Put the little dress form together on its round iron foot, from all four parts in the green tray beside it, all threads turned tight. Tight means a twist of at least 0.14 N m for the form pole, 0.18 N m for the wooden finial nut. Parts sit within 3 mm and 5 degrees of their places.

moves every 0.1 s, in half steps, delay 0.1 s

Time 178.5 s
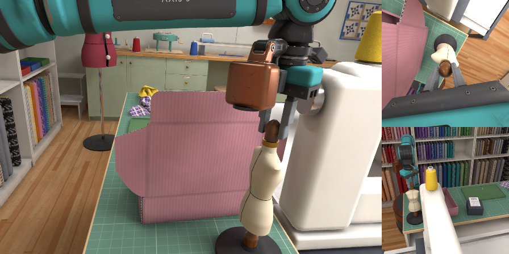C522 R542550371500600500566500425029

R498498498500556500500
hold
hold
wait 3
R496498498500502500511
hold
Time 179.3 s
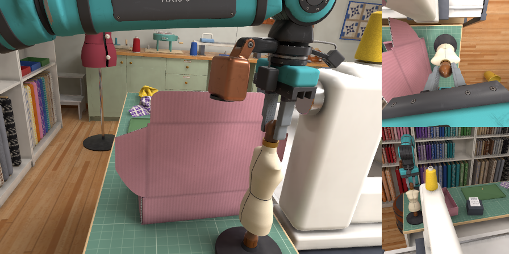C522 R542550371500600500537500407029

hold
hold
R498498500500486500500
R498498500500446500500
R498498500500404500500
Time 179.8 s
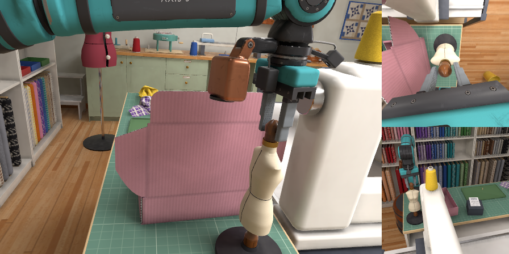C522 R542550371500600500541500409040

R498498500498378500500
R498498500498370500500
R498498500500368500500
R498498500500368500500
R498498498500368500500
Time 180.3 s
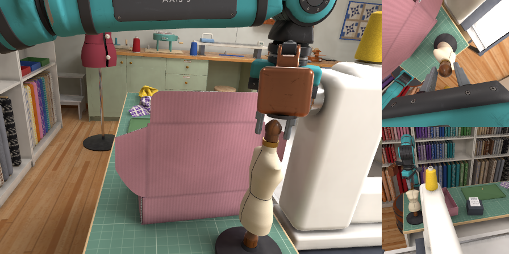C522 R542550371499600500598501478040

R498496500500368498500
R498496500500368498500
R498496500500368498500
R498498500500368500500
R498498500500368500500
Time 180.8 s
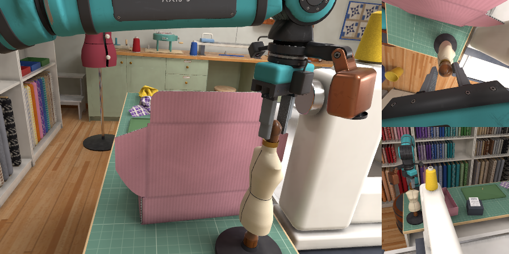C522 R542550371500600500569500572040

R498498498500370500500
R496498498500370498500
R496498498502394500500
R498498500502436500500
R500498500500474500484
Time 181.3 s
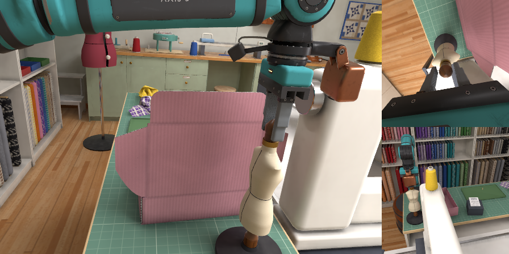C522 R542550371500600500483500599040

hold
hold
R496498498500502500492
R498498498502524500500
R498498498500564500500
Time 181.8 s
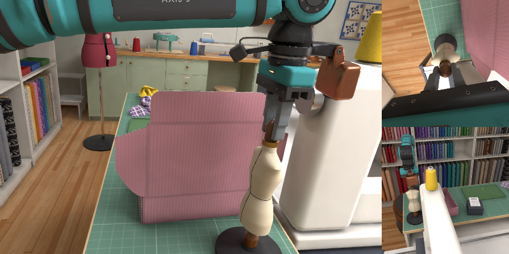C522 R542550371500600500478500598029

R498498498500600500500
R498498498500618500500
R498498498500622500500
R498498498500622500500
R498498500500622500500
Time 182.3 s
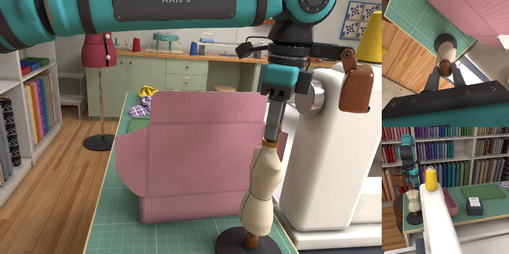C522 R542551371500600500553500585029

R498498500500624500500
R498498498500624498500
R498498498500624498500
R498498498500620498500
R498498500500612500500
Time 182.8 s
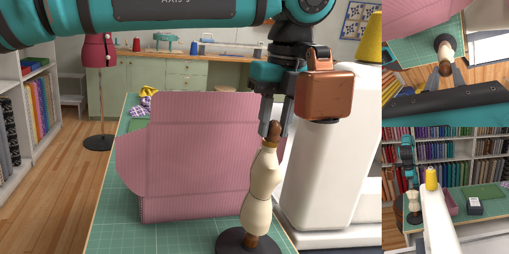C522 R542551371500600500600500507029

R498498500500602500500
R498498500500590500500
R498498500500578500500
R498498500502564500500
R498498500502548500500
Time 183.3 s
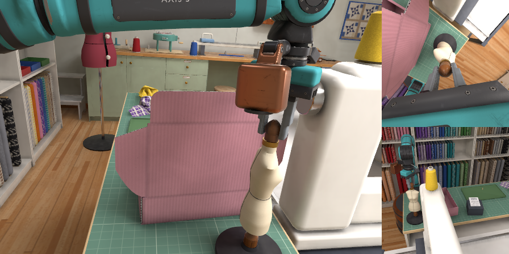C522 R542551371500600499580500440029

hold
R498498498500512500500
hold
hold
hold
R498498500500502500516
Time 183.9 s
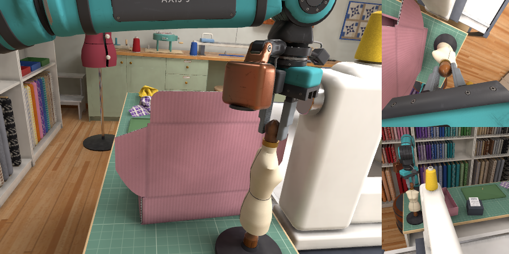C522 R542551371500600500570500429029

hold
hold
hold
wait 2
R498486498500500500535
R498472498
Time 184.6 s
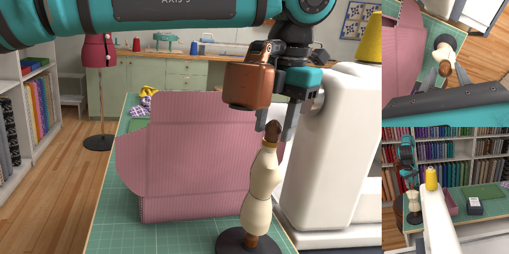C522 R542551371500600500569500428045

R498444500500500498500
R498424500500500494500
R496418500501500486500
R490428499503500478500
R466456494506500470500
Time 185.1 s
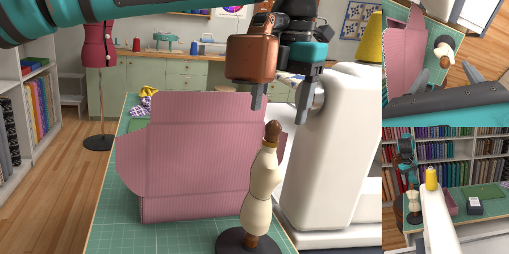C522 R542539371503600500569498428080

R441482491506500464500
R421494488506500464500
R419492489504500466500
R435490490503500476500
R456490493503500484500
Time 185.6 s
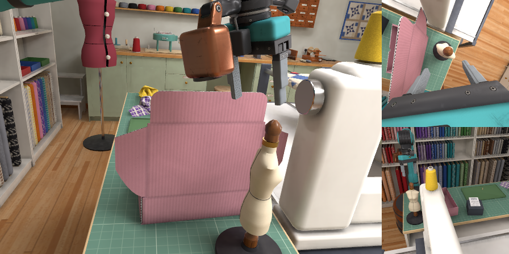C522 R530534369527596504567484428080

R476494495
hold
hold
R498496500
hold
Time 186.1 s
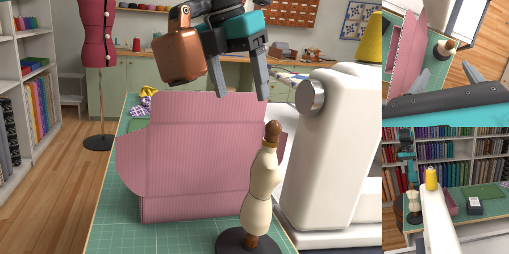C522 R525533368534594505566480427080

hold
hold
hold
hold
hold
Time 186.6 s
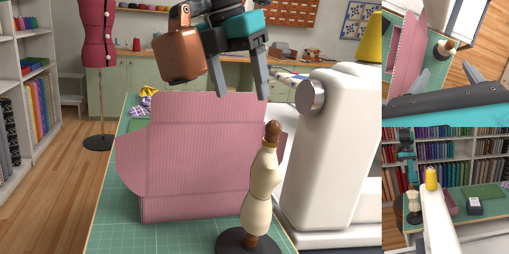C522 R525533368534594505566480427080

hold
hold
hold
hold
hold
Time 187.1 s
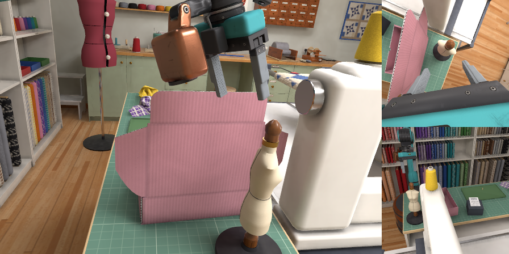C522 R525533368534594505566480427080

done
